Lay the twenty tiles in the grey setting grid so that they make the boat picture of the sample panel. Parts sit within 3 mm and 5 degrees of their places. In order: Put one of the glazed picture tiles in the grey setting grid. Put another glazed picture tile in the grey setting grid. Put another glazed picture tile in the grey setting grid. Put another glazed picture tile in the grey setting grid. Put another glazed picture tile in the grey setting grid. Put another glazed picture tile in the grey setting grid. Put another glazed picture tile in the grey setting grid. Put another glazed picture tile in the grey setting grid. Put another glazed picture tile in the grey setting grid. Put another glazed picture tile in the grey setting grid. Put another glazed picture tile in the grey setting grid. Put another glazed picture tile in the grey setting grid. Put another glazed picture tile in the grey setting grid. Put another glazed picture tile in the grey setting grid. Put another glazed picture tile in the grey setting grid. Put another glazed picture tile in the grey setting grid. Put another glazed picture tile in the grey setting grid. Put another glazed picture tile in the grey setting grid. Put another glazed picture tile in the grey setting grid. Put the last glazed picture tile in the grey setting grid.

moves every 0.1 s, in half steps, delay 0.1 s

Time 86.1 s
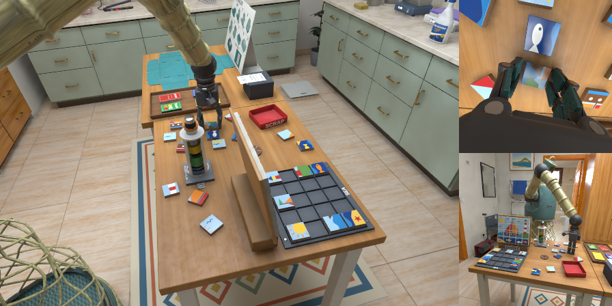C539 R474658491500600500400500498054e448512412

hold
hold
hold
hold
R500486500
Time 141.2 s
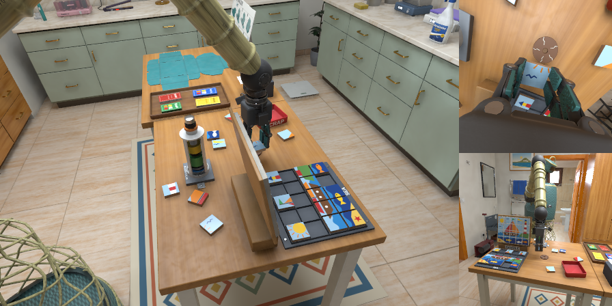C539 R520645436499600500588501548045e450497397

R580500407502434499500
R572498398500432500500
R565498395499430498500
R555498390499428498500
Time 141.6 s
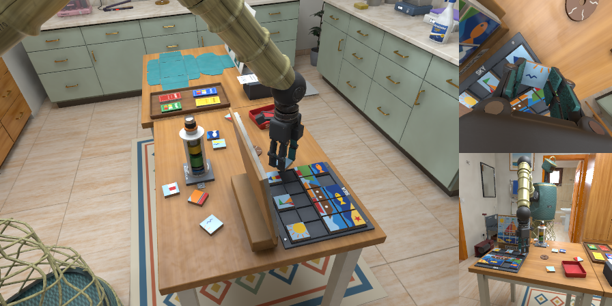C539 R537646411500600500547500588045e462501374

R549498385500428500500e536514376
R539498381500434500500e531514372
R529500380500440500500
R519498387499448498500
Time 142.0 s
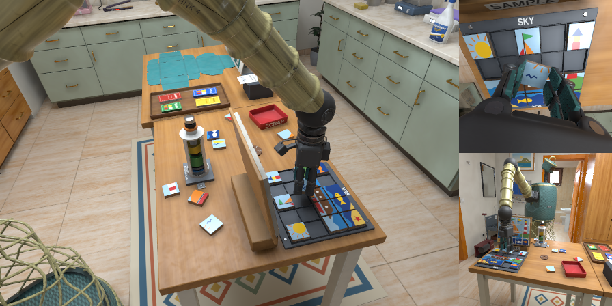C539 R545646388500600500505500600045e469504347

R513500399499456498500
R507508416500468500500
R505520437500480500500
R501522466
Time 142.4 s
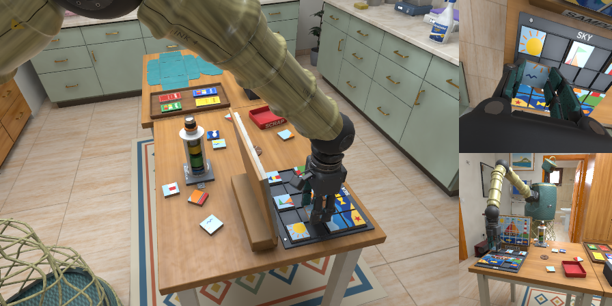C539 R548648369500600501480499598045e470506330

R498518487497496499500
R497510499
R497502502500500500500
hold
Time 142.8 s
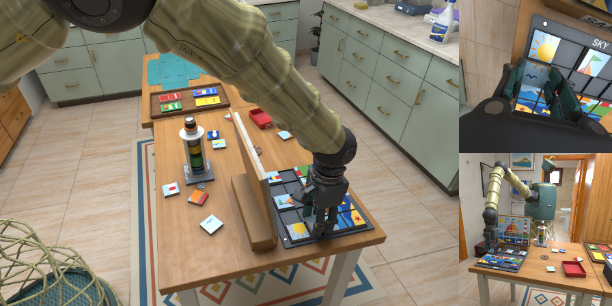C539 R548651368500600500479500598045e471508330

hold
hold
hold
hold
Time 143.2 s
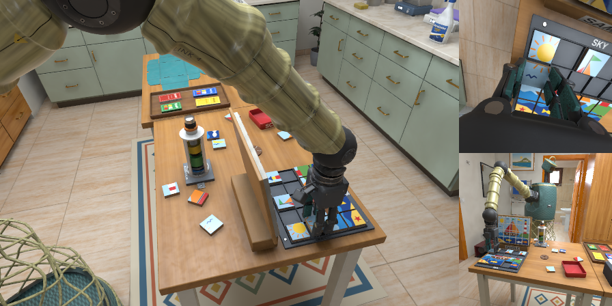C539 R548651367500600500479500598045e471508330

hold
R498498501
hold
hold
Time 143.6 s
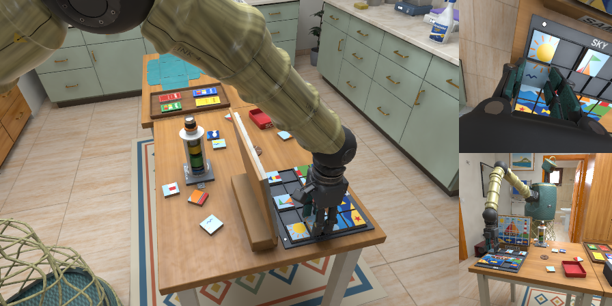C539 R548651368500600500479500598045e471508330

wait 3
R498498501
hold
hold
R498502501
R499508503
R500512500
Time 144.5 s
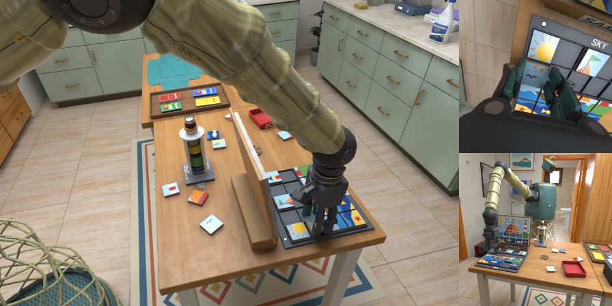C539 R548652368500600500479500598045e471508330

R500514500
R498512501
R498510501
hold
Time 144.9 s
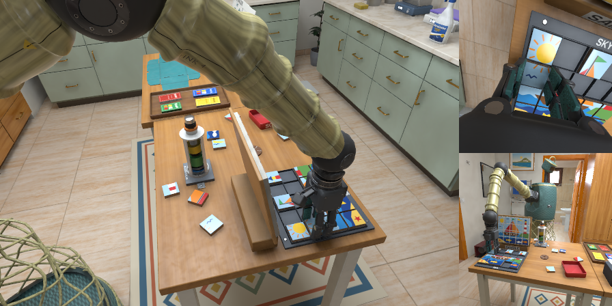C539 R548655368500600500479500598045e472510331

R498502501
hold
hold
R498498501500500500510
hold
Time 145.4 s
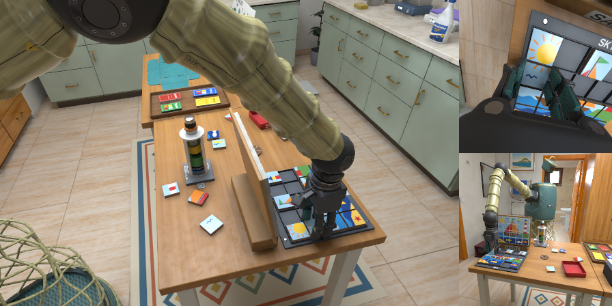C539 R548655368500600500479500598045e472511331

hold
hold
hold
hold
R499486503
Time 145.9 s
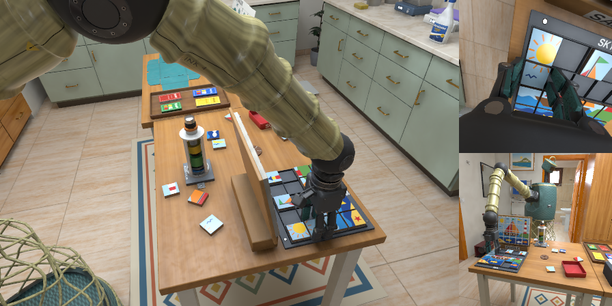C539 R548655368500600500479500598055e472511331

R498474508500498500500
R496464524500492500500e493484500
R495464544500484500500e494486509
R490478573500470500500e500496529
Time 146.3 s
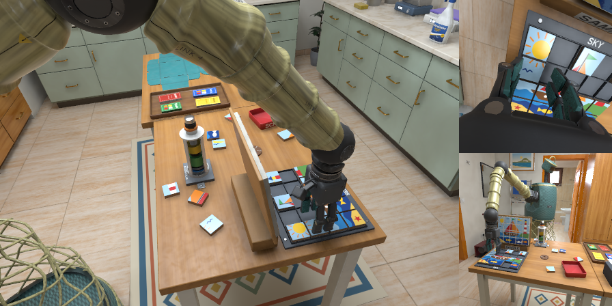C539 R547649373500600500473500596055e471507332

R485492598499456498500e504506543
R478500612499442498500
R468498616500434500500
R458498616500428500500
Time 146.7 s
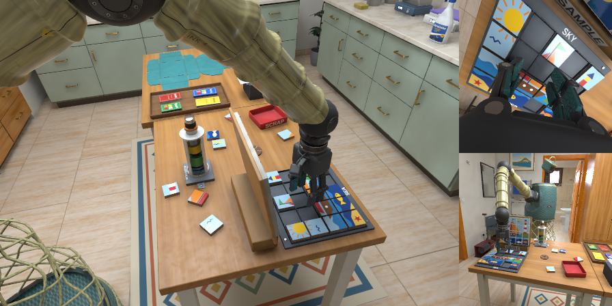C539 R543648396500600499436500577055e472509342

R452498613500424500500
R443500611503424501500
R437500605503426501500e501508535
R430500601500432500500e498506537
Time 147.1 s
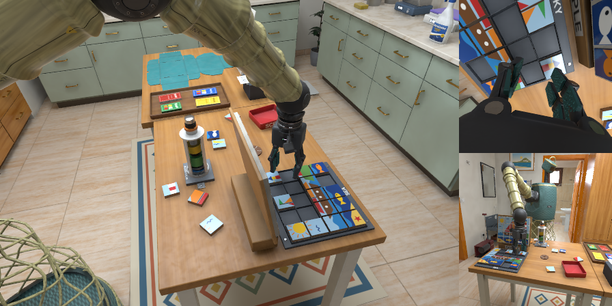C539 R531649420500600500405500531055e472511352

R426500599500440500500
R419500596501454502500
R416500591501468502500
R415500589502482499500
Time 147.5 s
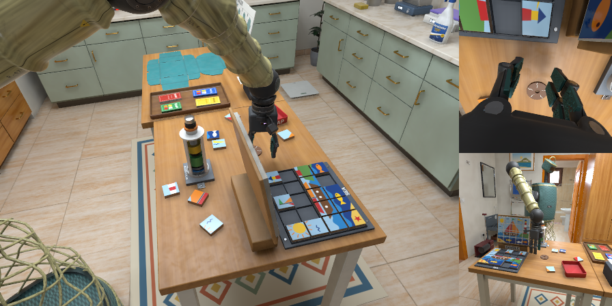C539 R512649443500600499400500493055e469510364

R413500586e478486565
R410500582
R409500581
R411500580
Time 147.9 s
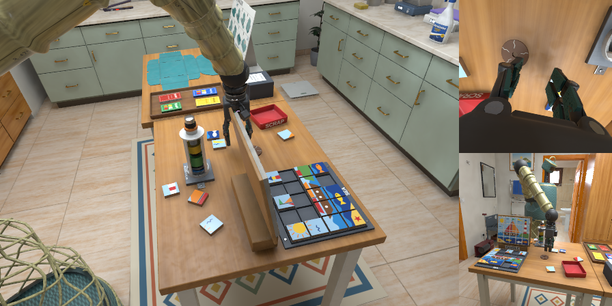C539 R495649459501600500400501492055e463506379

R415502575
R427506564e475500557
R442510550
R463514531
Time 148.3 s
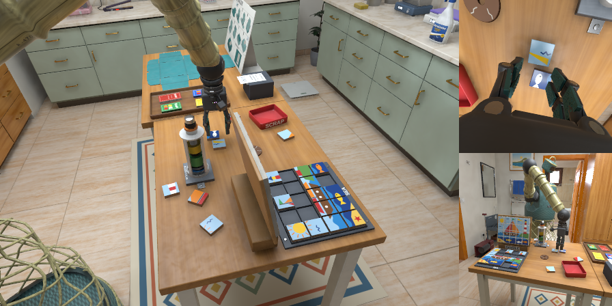C539 R479651473501600500400501492055e457505393

R480514518
R493506507
hold
R500498500
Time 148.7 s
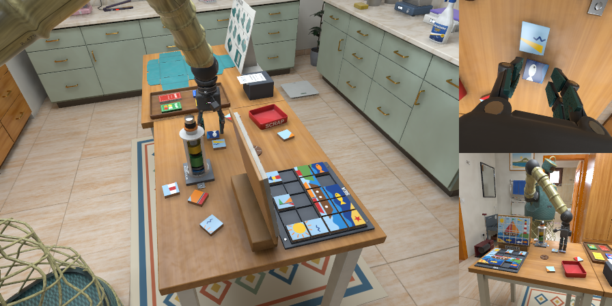C539 R476652475500600500400500492055e456506396

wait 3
R500500500
hold
hold
R500502500
hold
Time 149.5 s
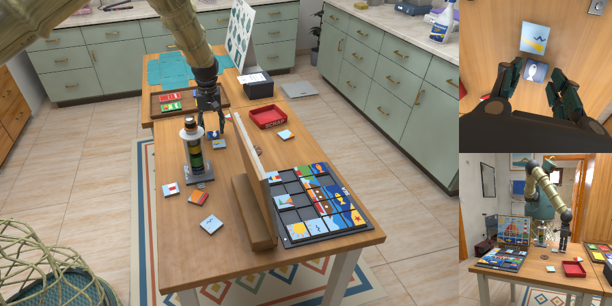C539 R476653475500600500400500492055e456507396

hold
hold
R500506500
R500514500500498500500
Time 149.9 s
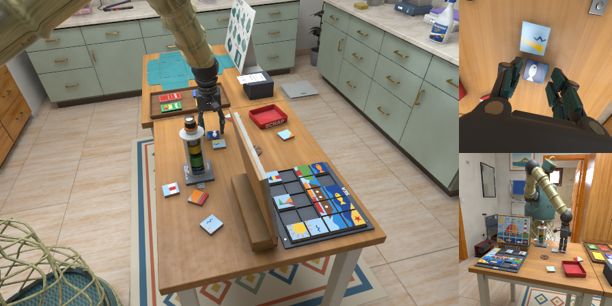C539 R477654475500600500400500492055e456507396

R500520500
R500520500
R500514500
R500506500
